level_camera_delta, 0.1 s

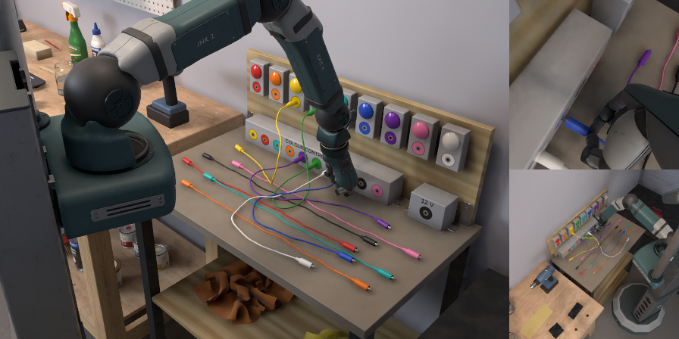R 194 771 1230, -23 77 59, 53 61 -59, 0, tips 16 37 107, 19 52 108, 6 46 62. Base. Camera 1656, 0 51 86, 100 1 0

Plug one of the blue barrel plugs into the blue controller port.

R504501505500500500500t502510495i502490493m500500500 B500500500
